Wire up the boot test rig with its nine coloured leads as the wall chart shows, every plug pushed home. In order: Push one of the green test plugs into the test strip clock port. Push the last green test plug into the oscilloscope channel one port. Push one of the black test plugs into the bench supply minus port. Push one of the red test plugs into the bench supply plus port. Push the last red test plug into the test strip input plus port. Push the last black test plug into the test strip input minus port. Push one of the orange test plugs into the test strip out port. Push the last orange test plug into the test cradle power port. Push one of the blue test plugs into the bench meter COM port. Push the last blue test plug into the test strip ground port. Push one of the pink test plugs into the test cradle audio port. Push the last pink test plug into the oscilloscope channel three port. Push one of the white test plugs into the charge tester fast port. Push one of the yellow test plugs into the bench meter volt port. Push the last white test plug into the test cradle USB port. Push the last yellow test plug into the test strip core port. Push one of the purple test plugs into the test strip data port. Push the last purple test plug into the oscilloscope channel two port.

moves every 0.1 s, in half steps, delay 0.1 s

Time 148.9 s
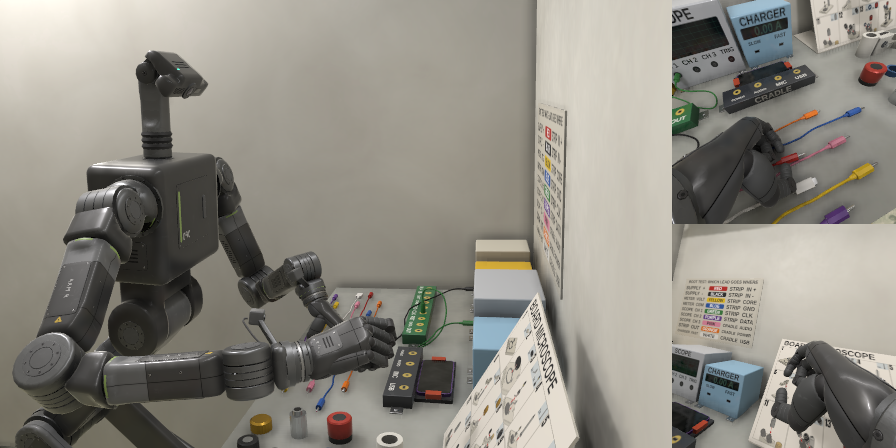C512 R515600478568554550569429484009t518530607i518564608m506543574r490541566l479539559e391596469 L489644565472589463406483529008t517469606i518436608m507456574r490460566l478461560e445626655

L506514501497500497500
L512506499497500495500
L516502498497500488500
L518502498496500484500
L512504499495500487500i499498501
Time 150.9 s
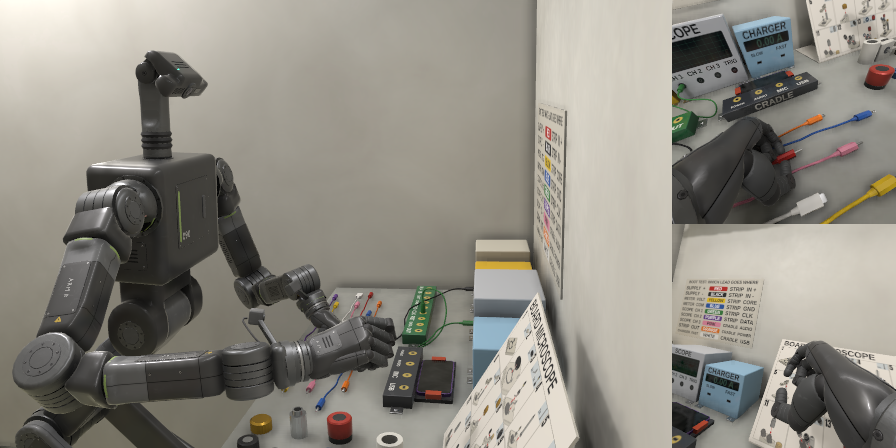C512 R515600478568554550569429484009t518530607i518564608m506543574r490541566l479539559e391596469 L494648563485590459405498530002t518465606i518441607m507456574r490460566l478461560e442627657

Lt501493496i502508496m500500498r500500498l501499498
Lt502486492i503513493m500500497r500500497
Lt502485491i503515492m500500497r500500497l501500497
Lt501485492m500500497r500500497l500500497
L496508501m500500497r500500497
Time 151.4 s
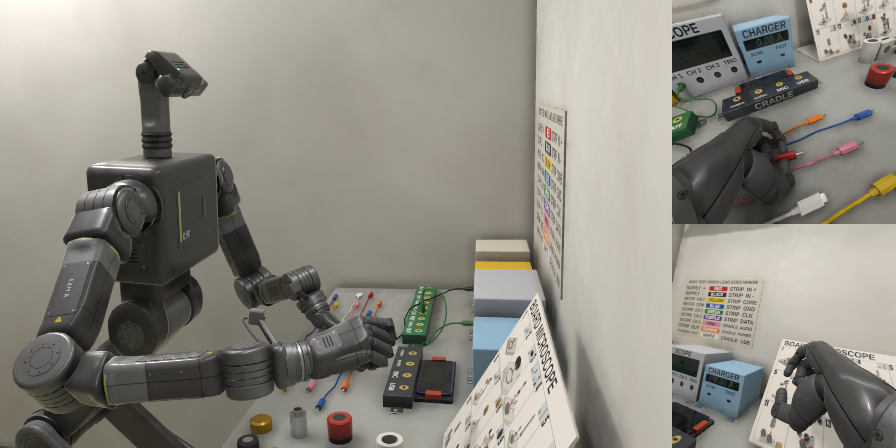C512 R515600478568554550569429484009t518530607i518564608m506543574r490541566l479539559e391596469 L494648563485590459405498530000t518464605i521442607m507456571r490459563l479461557e442627657

Lm500500497r500500497l500500498
Lt502485492m500500497r500500497l501499498
hold
L500496502500500500500i503515492m500500497r500499497l500499498
L499484504500498502500
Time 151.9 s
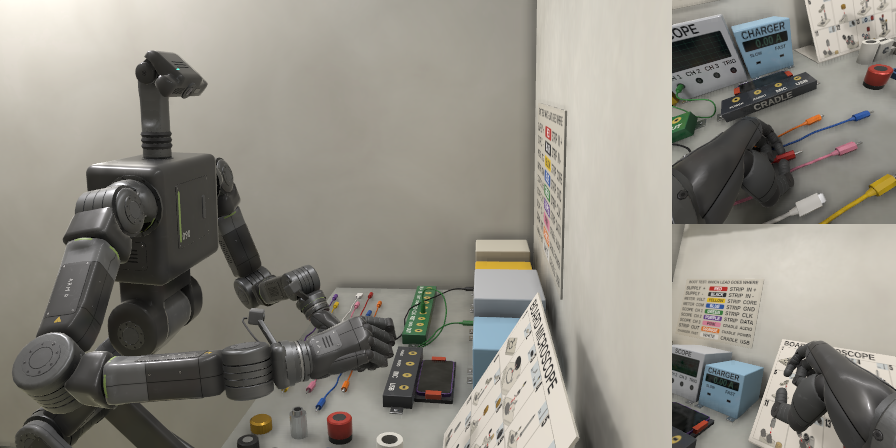C512 R515600478568554550569429484009t518530607i518564608m506543574r490541566l479539559e391596469 L493648562485590459405498530000t517463605i519442607m507456567r490460559l479460554e442627657

L499468504m500500497l500500498
L499450506500498502500t502488494i502512494m500500497r500499498l500499498
L505436511500496500500t501493497i501507497
L520432530500488500500m500499499
L535438553501480498500r499499499
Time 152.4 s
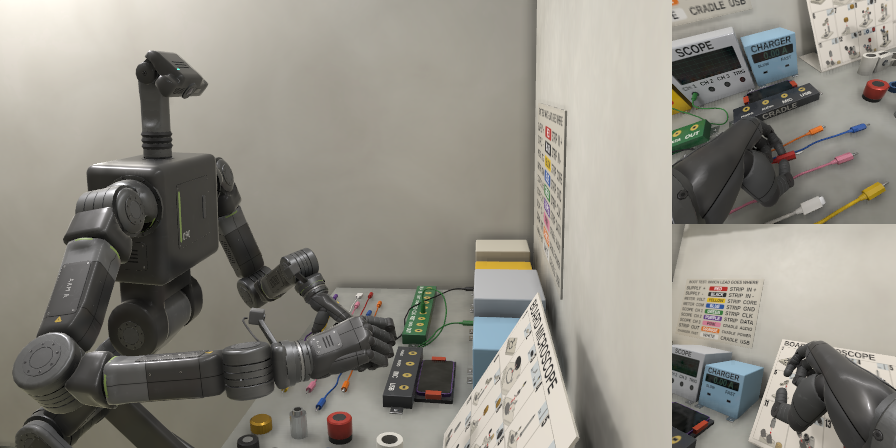C512 R515599478568554550569429484009t518530607i518564608m506543574r490541566l479539559e391596469 L494636564486590458404497527000t517464606i518443608m507456563r490458556l478458551e444626656

L546456573501472498500i502508496
L554474586501466496500t502490495i502509495
L557484591501464496500t502489494i502511494r500499500e499492537
L556486589501464496500t502487493i502512493
L558484587501464496500t502488493i502511493
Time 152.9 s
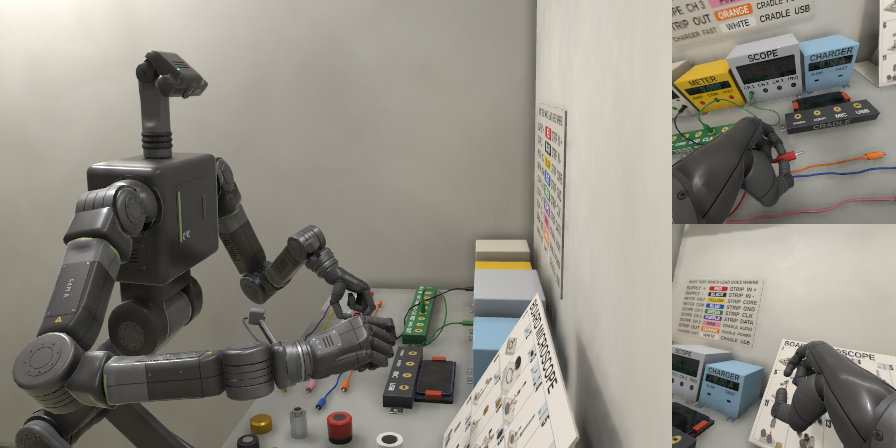C512 R515600478568554550569429484009t518530607i518564608m506543574r490541566l479539559e391596469 L508627585501590457400500498000t517464606i518443608m507455563r490457556l478458551e446625662

L556484589501464496500t502490495i502509495
L556486589501464496500t502492496i501508496
L556486587501466496500t501493497i500507497e507490521
L560488586503464495500e511490518
L562488588503464495500e513490513
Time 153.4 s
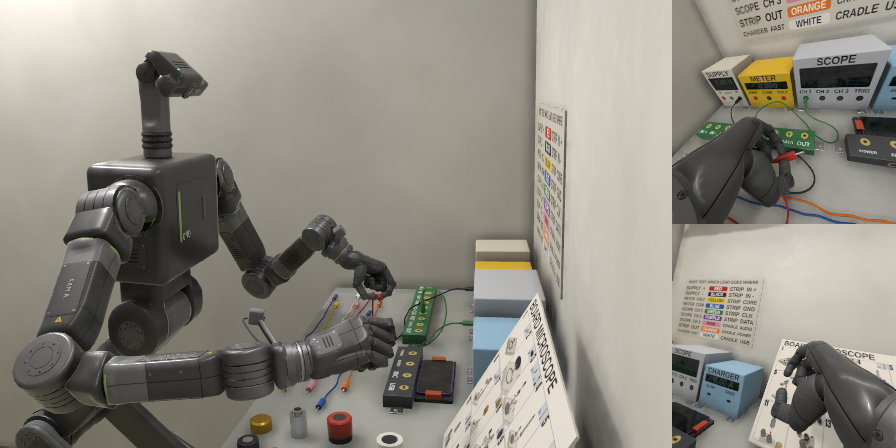C512 R515600478568554550569429484009t518530607i518564608m506543574r490541566l479539559e391596469 L524623609518590461406504466000t517464606i519443608m507455563r490457556l478458551e446623669

L561492584501464496500t502492496i502508496e514492507
L563494584501464496500t501493496i501507496
L567498583501466496500t502491495i502508495
L569502580501466496500t501492496
L568504578503466495500t502490495i502509495
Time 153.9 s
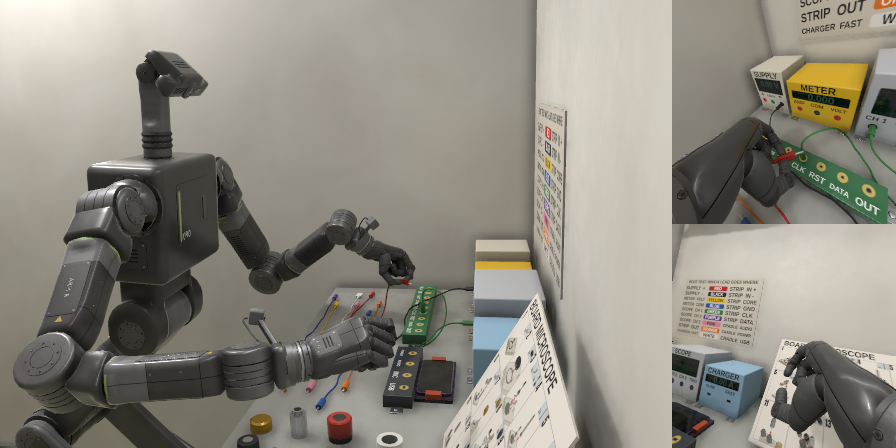C512 R515600478568554550569429484009t518530607i518564608m506543574r490541566l479539559e391596469 L542622632533590470422508438000t517464606i519443608m507455563r490457556l478458551e450620671

L570504578503466495500t502488494i502511494e532488496
L570504578501466494500t502487493i502512493e536484495
L570504578501466494500t502485492i501514492e539482491
L570504578501466496500t502483490i499515490e542480486
L570506578501466496500e548476484
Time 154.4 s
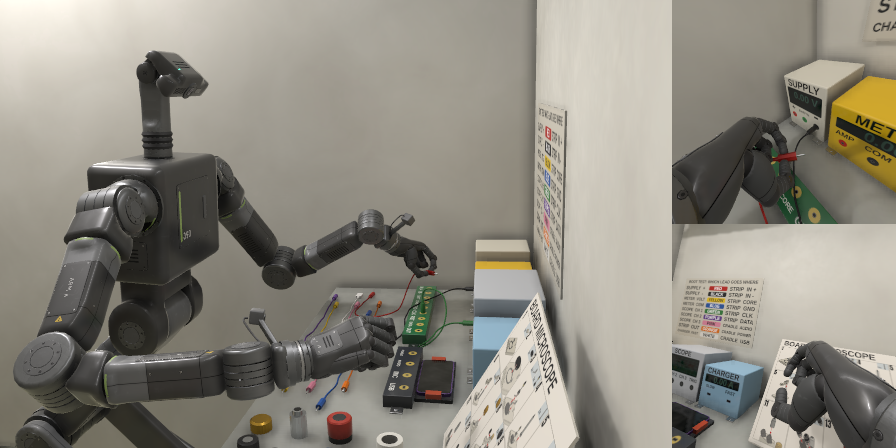C512 R515600478568554550569429484009t518530607i518564608m506543574r490541566l479539559e391596469 L562623653544588483446511417000t517464606i521443608m507455563r490457556l478458551e459617669

L570506578503466495500i502516490e552472484
L572506575503466495500t504483490e555466481
L570510570501468498500
L564520561502472500500
L546538536503482505500
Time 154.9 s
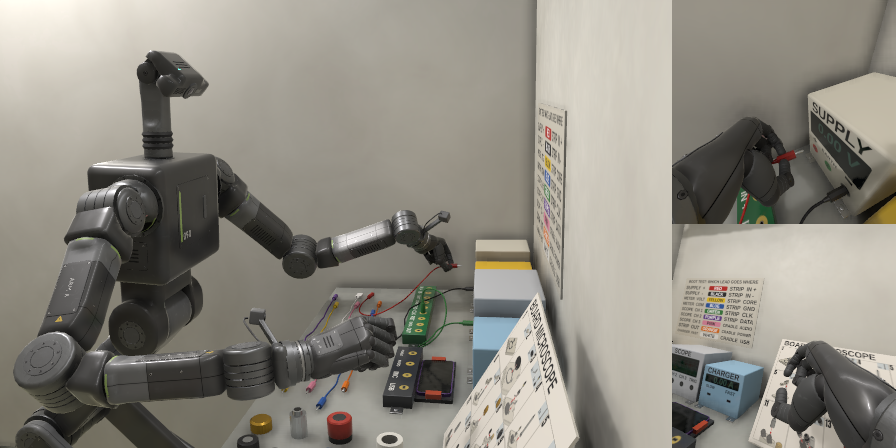C512 R516600478568554550569429484009t518530607i518564608m506543574r490541566l479539559e391596469 L581626674548587498473513405000t518463606i518443608m507455563r490457556l478458551e473608664

L528552514505492513500
L515546501505498513500
L509534496504500509500
L503518497t502485492i503514492
L500504500t502489495i502510495m500500499
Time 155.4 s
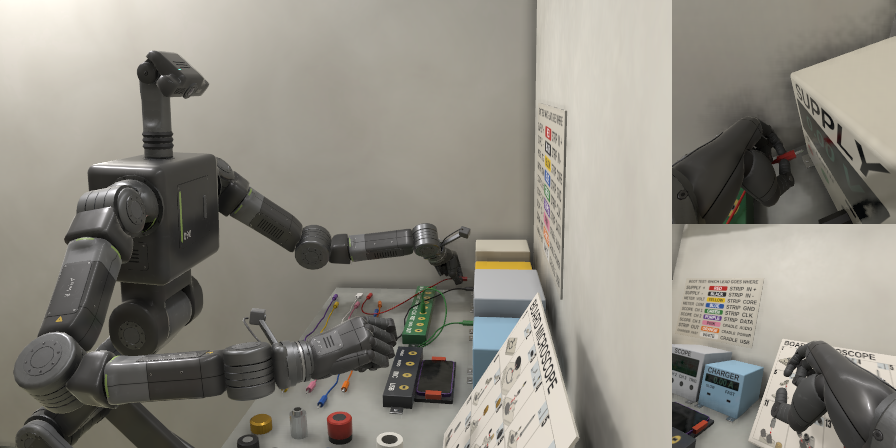C512 R516600478568554550569429484009t518530607i518564608m506543574r490541566l479539559e391596469 L587638677540591504478515404000t518463606i518443608m507455563r490457556l478458551e482600658

Lt501492496i501507496
hold
hold
Lm500500501
hold
